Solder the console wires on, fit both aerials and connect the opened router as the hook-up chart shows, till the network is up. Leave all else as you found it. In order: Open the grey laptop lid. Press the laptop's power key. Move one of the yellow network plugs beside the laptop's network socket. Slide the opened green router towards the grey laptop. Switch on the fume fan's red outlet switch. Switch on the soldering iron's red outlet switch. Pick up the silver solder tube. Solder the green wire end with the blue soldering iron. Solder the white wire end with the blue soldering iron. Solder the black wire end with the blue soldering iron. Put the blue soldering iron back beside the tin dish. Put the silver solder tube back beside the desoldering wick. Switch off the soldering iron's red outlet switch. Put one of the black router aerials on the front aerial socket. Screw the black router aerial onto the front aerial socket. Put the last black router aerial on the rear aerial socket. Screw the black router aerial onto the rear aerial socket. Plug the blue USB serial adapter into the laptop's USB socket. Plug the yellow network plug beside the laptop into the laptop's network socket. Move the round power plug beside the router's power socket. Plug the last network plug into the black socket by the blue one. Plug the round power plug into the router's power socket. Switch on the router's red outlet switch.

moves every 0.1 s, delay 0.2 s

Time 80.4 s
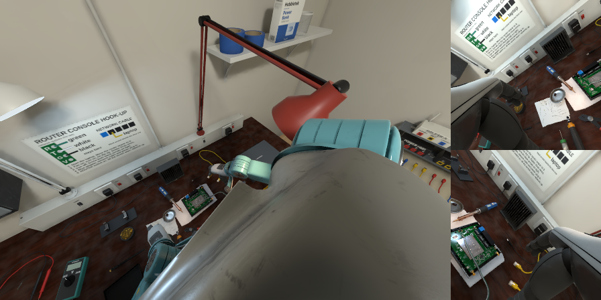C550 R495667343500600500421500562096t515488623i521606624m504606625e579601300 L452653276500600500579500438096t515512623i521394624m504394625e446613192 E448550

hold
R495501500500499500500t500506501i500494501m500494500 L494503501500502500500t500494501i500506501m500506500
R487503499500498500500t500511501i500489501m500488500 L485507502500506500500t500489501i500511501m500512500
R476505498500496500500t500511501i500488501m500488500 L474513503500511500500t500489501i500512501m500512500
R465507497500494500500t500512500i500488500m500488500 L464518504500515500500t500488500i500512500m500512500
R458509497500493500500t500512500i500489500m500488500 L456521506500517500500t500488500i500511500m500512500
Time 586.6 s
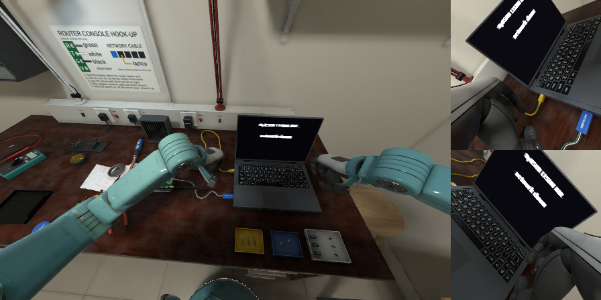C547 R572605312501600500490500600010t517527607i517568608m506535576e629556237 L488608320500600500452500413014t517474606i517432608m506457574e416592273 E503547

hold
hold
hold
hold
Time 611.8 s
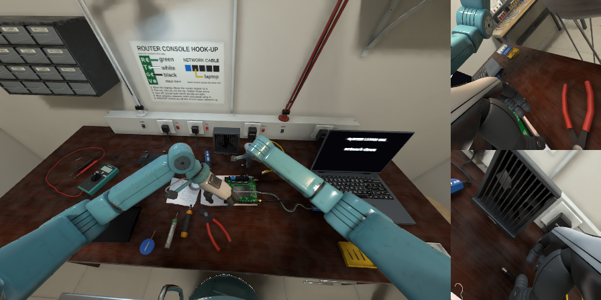C547 R527635362500600500504500600011t517529606i518566608m506543574e575588283 L496624308500600500402500522046t515483624i521423626m504422625e415593280 E503547

hold
hold
hold
hold
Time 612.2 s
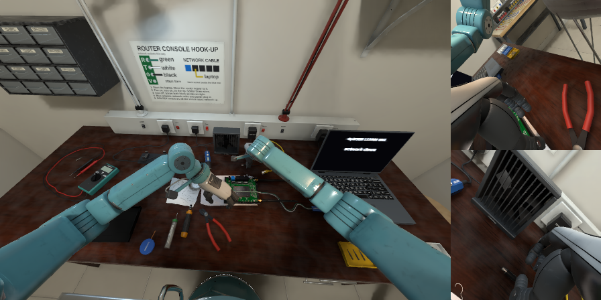C547 R527635362500600500504500600011t517529606i518566608m506543574e575588283 L496624308500600500402500522046t515483624i521423626m504422625e415593280 E503547

hold
hold
hold
hold
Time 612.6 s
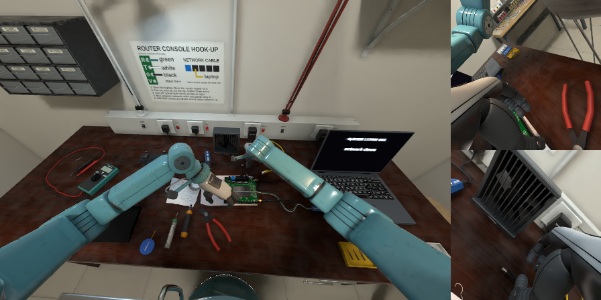C547 R527635362500600500504500600011t517529606i518566608m506543574e575588283 L496624308500600500402500522046t515483624i521423626m504422625e415593280 E503547

hold
hold
hold
hold
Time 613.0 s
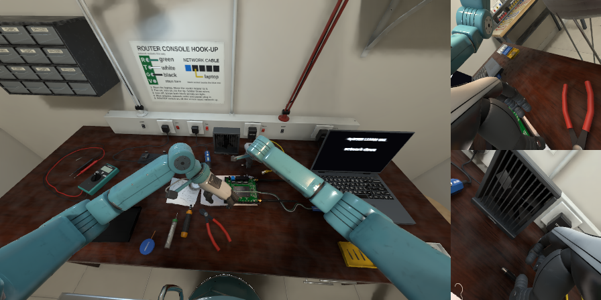C547 R527635362500600500504500600011t517529606i518566608m506543574e575588283 L496624308500600500402500522046t515483624i521423626m504422625e415593280 E503547

hold
hold
hold
hold
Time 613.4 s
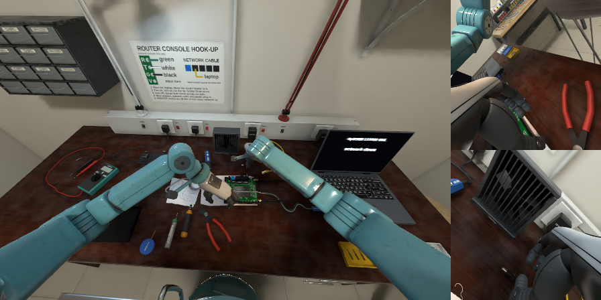C547 R527635362500600500504500600011t517529606i518566608m506543574e575588283 L496624308500600500402500522046t515483624i521423626m504422625e415593280 E503547

hold
hold
hold
hold
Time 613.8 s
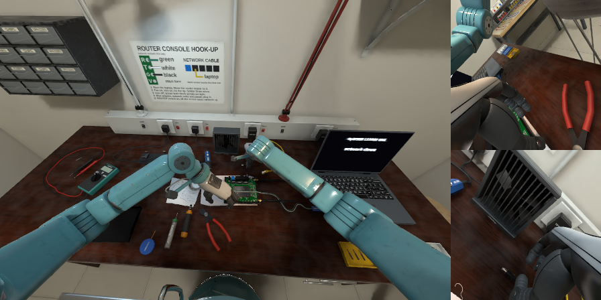C547 R527635362500600500504500600011t517529606i518566608m506543574e575588283 L496624308500600500402500522046t515483624i521423626m504422625e415593280 E503547

hold
hold
hold
hold
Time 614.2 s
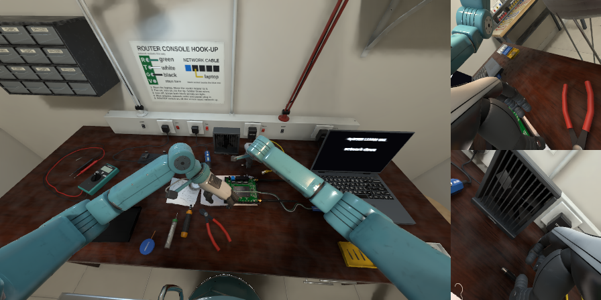C547 R527635362500600500504500600011t517529606i518566608m506543574e575588283 L496624308500600500402500522046t515483624i521423626m504422625e415593280 E503547

hold
hold
R501501500
R500507500500501500500
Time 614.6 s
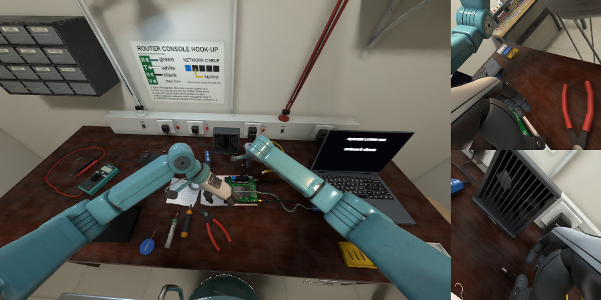C547 R527635362500600500504500600011t517529606i518566608m506543574e575588283 L496624308500600500402500522046t515483624i521423626m504422625e415593280 E503547

R500514499
R499517499
R500516500
R500512500
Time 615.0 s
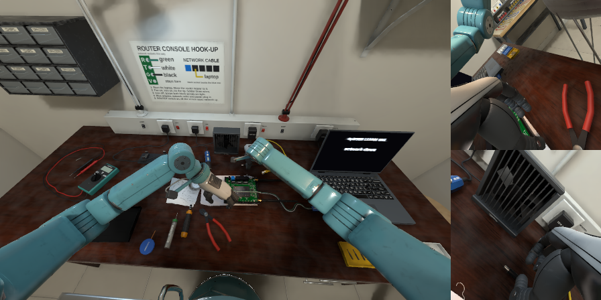C547 R527639362500600500505500600011t517529606i518566608m506543574e574589282 L496624308500600500402500522046t515483624i521423626m504422625e415593280 E503547

R500509500
R500505500
hold
hold
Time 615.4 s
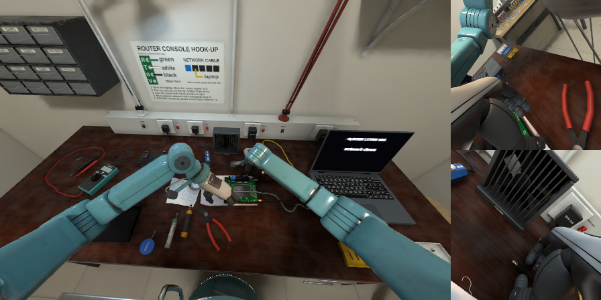C547 R527644362500600500505500600011t517529606i518566607m506543574e573590281 L496624308500600500402500522046t515483624i521423626m504422625e415593280 E503547

hold
Rt500501500i500499500
Rt500505500i500496500
hold
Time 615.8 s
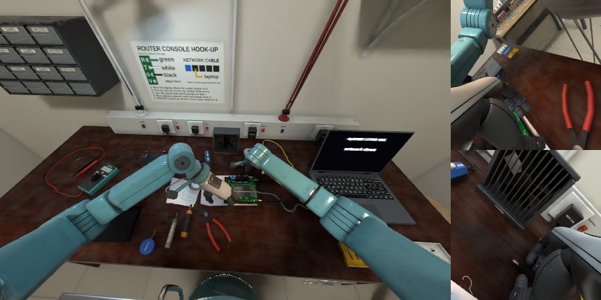C547 R527644362500600500505500600011t517529606i518566607m506543574e573590281 L496624308500600500402500522046t515483624i521423626m504422625e415593280 E503547

Ri500496501
Ri500496501
Rt500501500i500496500
Rt500501500i501495500
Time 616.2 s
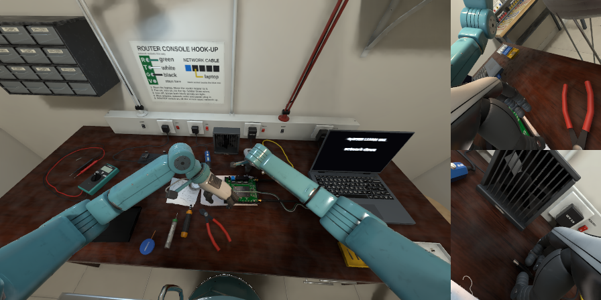C547 R527644362500600500505500600004t518533606i518562608m506543574e573590281 L496624308500600500402500522046t515483624i521423626m504422625e415593280 E503547

Rt500502500i501495500
Rt500503500i500495500
Rt500503500i500495500
Rt500499500i500499500
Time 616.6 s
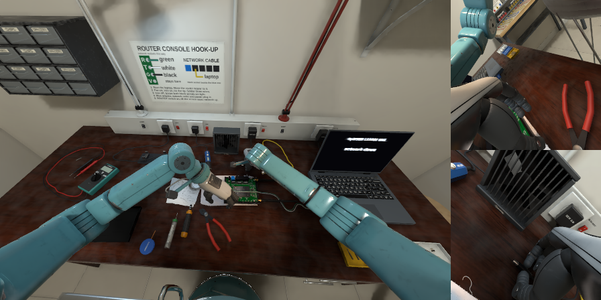C547 R527644362500600500505500600000t517535606i519557608m506543574e573590281 L496624308500600500402500522046t515483624i521423626m504422625e415593280 E503547

Rt501502498i501497498m500500499
Rm500500497
R500498499t501504498i501496498
R500493500t500503499i500497499m500500497
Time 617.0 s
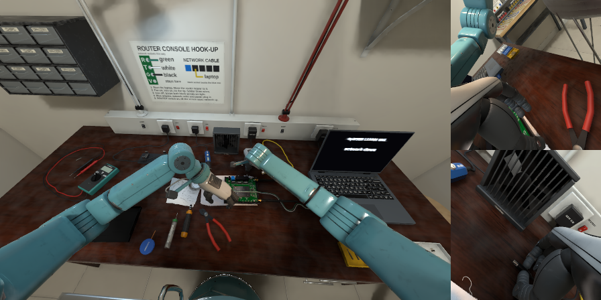C547 R527644362500600500505500600000t518535606i519555607m506543574e573590281 L496624308500600500402500522046t515483624i521423626m504422625e415593280 E503547

R498487500500499500500
R494483500500498500500i500497499
R481486500500494500500
R465492499500489500500
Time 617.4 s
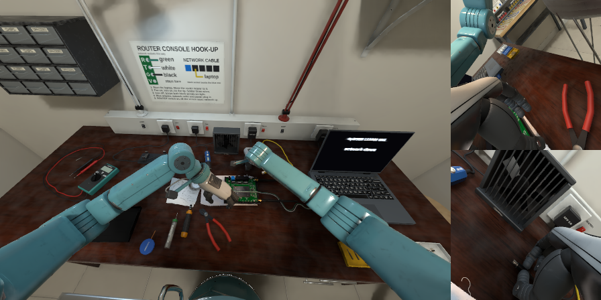C547 R526640362500600500504500600000t518535606i519555607m506544570e573589282 L496624308500600500402500522046t515483624i521423626m504422625e415593280 E503547

R456497498500486500500
R457499498500486500500e477492509
R468505499500490500500e482494507
R483512500500495500500e487499502
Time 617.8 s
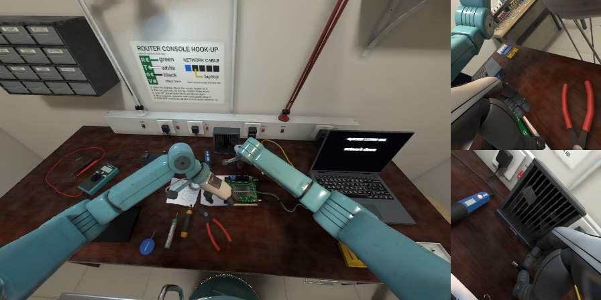C547 R511637361500600500488500599000t518535606i519554608m506543570e565587285 L496624308500600500402500522046t515483624i521423626m504422625e415593280 E503547

R494515500500498500500
R498512500
R500508499
hold
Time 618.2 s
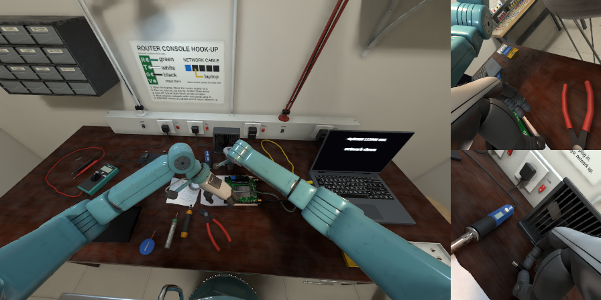C547 R505641361500600500481500598000t518535606i519554608m506543570e561587285 L496624308500600500402500522046t515483624i521423626m504422625e415593280 E503547

hold
hold
hold
hold
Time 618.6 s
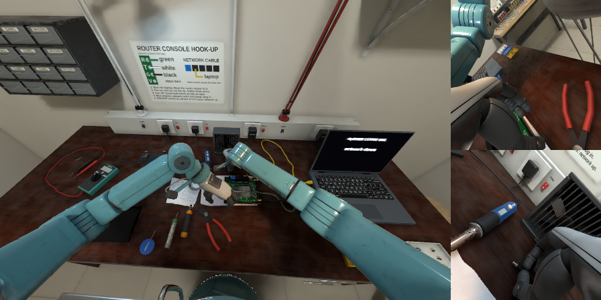C547 R505643361500600500481500598000t518535606i519554608m506543570e561587285 L496624308500600500402500522046t515483624i521423626m504422625e415593280 E503547

hold
Rt500501500i500499500
Rt500499500i500501500
Rt500498500i500502500
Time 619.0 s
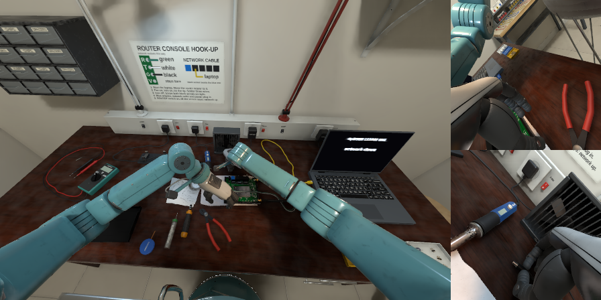C547 R505643361500600500481500598000t518535606i519554608m506543570e561587285 L496624308500600500402500522046t515483624i521423626m504422625e415593280 E503547

Rt500497500i500502500
Rt500497501i499503500
Rt500494500i499508500m500500501
Rt500494501i499509500m500500502
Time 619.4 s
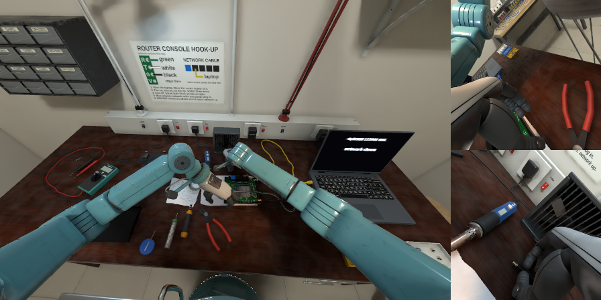C547 R505643361500600500481500598002t517533606i519556608m506543570e561587285 L496624308500600500402500522046t515483624i521423626m504422625e415593280 E503547

Rt500497500
Rm500500502
R500498500m500500502
R500491500m500500502
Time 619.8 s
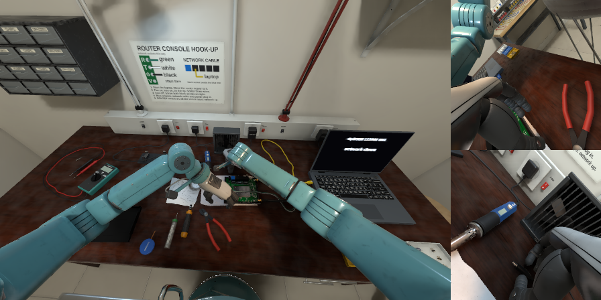C547 R505643361500600500481500598011t517528607i518565608m506543572e561587285 L496624308500600500402500522046t515483624i521423626m504422625e415593280 E503547

R501483500
R507477499500499500500
R515478498
R528486496500498500500
